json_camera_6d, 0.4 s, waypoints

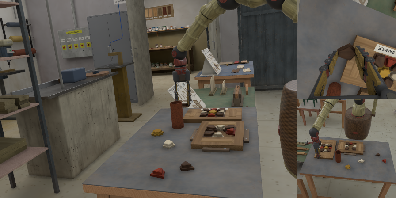R 200 13 1596, 11 97 23, 99 -11 1, 48. Base. Camera 469, -11 -97 -22
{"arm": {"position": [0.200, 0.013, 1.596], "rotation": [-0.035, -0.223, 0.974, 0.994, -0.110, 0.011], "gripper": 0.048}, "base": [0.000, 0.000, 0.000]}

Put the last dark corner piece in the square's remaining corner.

{"arm": {"position": [0.245, 0.039, 1.455], "rotation": [0.337, -0.246, 0.909, 0.935, -0.027, -0.354], "gripper": 0.040}, "base": [0.000, 0.000, 0.000]}
